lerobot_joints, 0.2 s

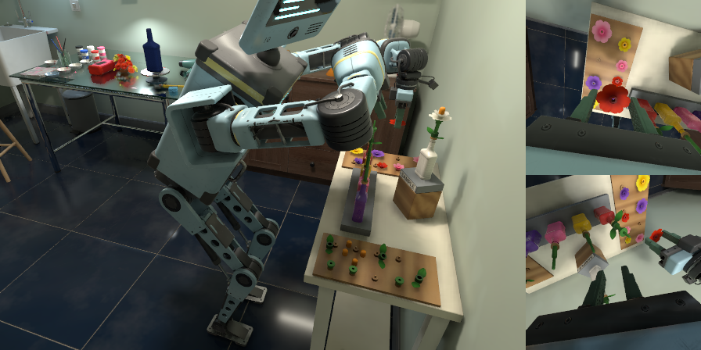R joints 136 15 -77 110 82 -86 -81, 463 50 1078, 44 29 -85, -3 95 31, 29. L joints 130 46 -89 98 -82 97 -127, 530 243 972, 1 0 -100, -1 -100 0, 56. Torso joints 365. Base. Camera 429 -973 1479, -25 80 -55, 95 31 1
{"right_j1.pos": 135.8, "right_j2.pos": 15.4, "right_j3.pos": -77.3, "right_j4.pos": 109.8, "right_j5.pos": 82.0, "right_j6.pos": -85.8, "right_j7.pos": -80.9, "right_grip.pos": 26, "left_j1.pos": 129.8, "left_j2.pos": 45.6, "left_j3.pos": -88.9, "left_j4.pos": 98.3, "left_j5.pos": -82.5, "left_j6.pos": 96.8, "left_j7.pos": -127.1, "left_grip.pos": 51, "t1.pos": 364.7, "forward.pos": 0.0, "left.pos": 0.0, "turn_left.pos": 0.0}

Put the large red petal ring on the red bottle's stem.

{"right_j1.pos": 134.6, "right_j2.pos": 18.3, "right_j3.pos": -76.0, "right_j4.pos": 110.2, "right_j5.pos": 83.9, "right_j6.pos": -86.4, "right_j7.pos": -74.5, "right_grip.pos": 26, "left_j1.pos": 134.8, "left_j2.pos": 42.9, "left_j3.pos": -87.6, "left_j4.pos": 98.5, "left_j5.pos": -77.5, "left_j6.pos": 100.5, "left_j7.pos": -123.4, "left_grip.pos": 47, "t1.pos": 365.2, "forward.pos": 0.0, "left.pos": 0.0, "turn_left.pos": 0.0}
